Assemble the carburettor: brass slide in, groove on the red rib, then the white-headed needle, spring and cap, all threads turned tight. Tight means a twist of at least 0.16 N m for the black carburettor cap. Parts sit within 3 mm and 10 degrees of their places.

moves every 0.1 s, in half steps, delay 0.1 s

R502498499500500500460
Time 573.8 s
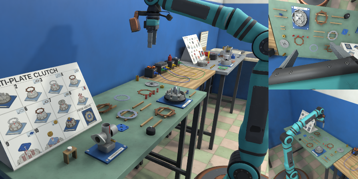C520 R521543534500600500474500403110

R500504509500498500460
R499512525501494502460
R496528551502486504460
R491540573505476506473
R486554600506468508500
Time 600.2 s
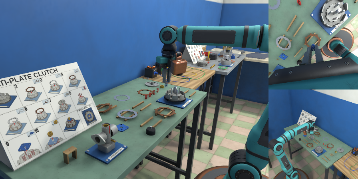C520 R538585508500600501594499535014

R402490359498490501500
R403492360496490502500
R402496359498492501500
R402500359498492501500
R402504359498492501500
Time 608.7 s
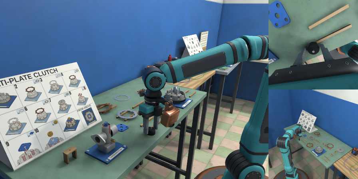C520 R518622454500600500575500566040

R500498500500500500490
R500498500500500500490
R502498499500500500490
hold
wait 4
R501486502500494500500
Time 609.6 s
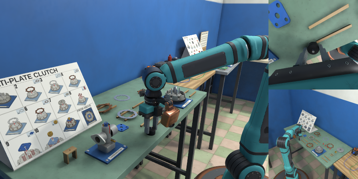C520 R518622454500600500575500566039

R499470498500486500500
R491446491500474500500
R480428481500466500500
R457416467500458500500
R439414452500456500500
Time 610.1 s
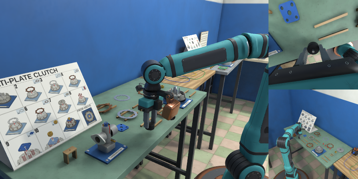C520 R516613452500600500564500577039

R426420438500454500500
R418428433500454500500
R415438430498454501500
R412444429498454501500
R411448427499452503500
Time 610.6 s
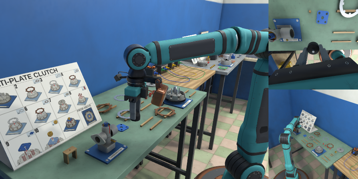C520 R499597439501600500533500594039

R411452427501452502500
R418462433501454502500
R430472443500458500500
R449484458498466501500
R466494472498476501500
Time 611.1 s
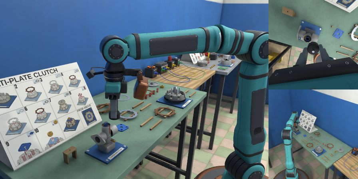C520 R480589424500600501499499600039

R484500486
hold
R500498500
hold
hold
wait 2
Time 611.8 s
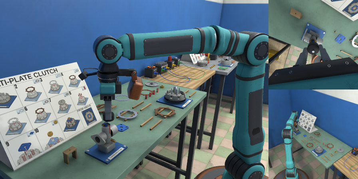C520 R477589421500600500492500600039

R504496503
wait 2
R492508502
R485516501
R485524501
R494522501
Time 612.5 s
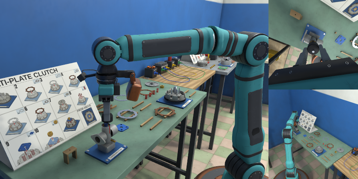C520 R475591421500600500492500600039

R501516502
R504512503
R503508501
R503506501
R501500502500514500500
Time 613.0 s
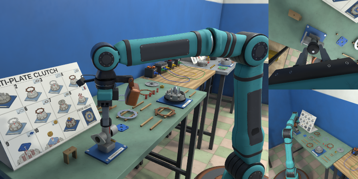C520 R474595421500600500492500600039

R501500502500528500500
R500500500500540500500
R502500499500542500500
R502500499500542500500
R504500500501542502500
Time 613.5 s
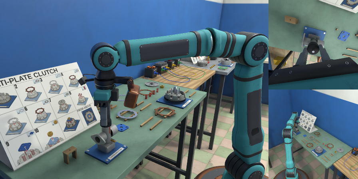C520 R474595421500600500514500599039

R505498502501542502500
R504496505501542502500
R504494505500544500500
R503496505500544500500
R502498504500544500500
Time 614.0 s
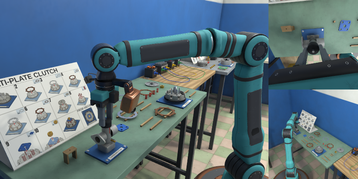C520 R474596421500600500545500589039

R504500503500540500500
R503500501500528500500
hold
hold
hold
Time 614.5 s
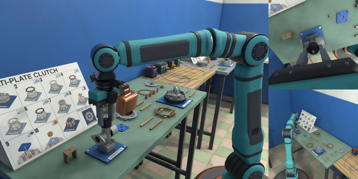C520 R474596421500600501564500577039

R502500504500544500500
R502500504498588501500
R502500504498622501500
R504500503498630501500
R504500503500630500500
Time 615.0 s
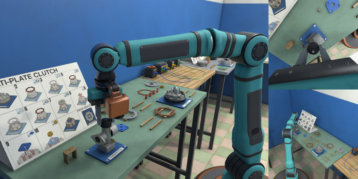C520 R474596421500600500593500537039

R504500503500632500500
R504500503501630502500
R502500504501630502500
R502500504501630502500
R502500504501632502500
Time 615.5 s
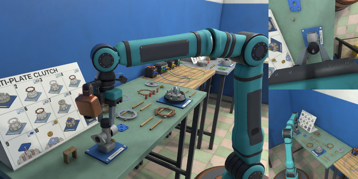C520 R474596421500600500582500443039

R502500504501632502500
R502500504501630502500
R502500504501630502500
R502500504502630499500
R502500504502632499500
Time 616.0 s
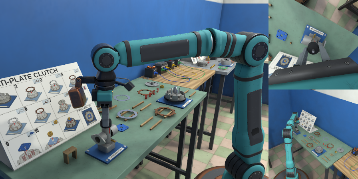C520 R474596421500600499497499400039

R502500504502632499500
R502500504503632501500
R502500504502630499500
R502500504502630499500
R502500504502630499500
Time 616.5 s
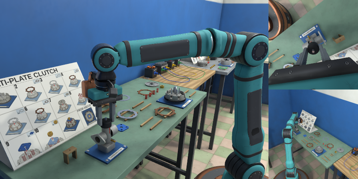C520 R474596421500600499415500448039

R502500504502632499500
R502498504502630499500
R502498504502630499500
R502498504500630500500
R502498504500632500500
